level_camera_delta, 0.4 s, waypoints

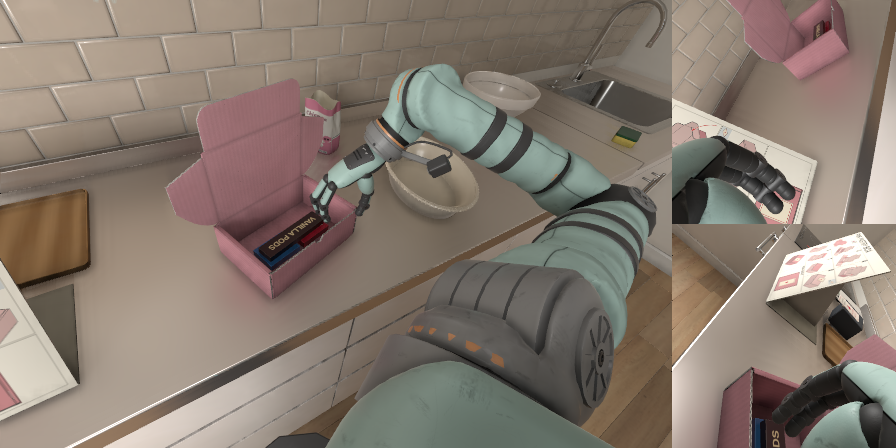R 39 339 361, 0 100 0, -97 0 -25, 42, tips 12 12 104, 18 67 105, 3 67 105. L -346 318 -47, 0 100 0, -9 0 -100, 42, tips 12 -12 105, 17 -67 105, 3 -67 105. Base. Head -55 42. Camera 502, 6 71 70, 100 -8 0

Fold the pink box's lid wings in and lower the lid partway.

R497499499500500500501t500500500i500499500m500500500 L497501499500500500501t500500500i500500500m500500500 B489481496
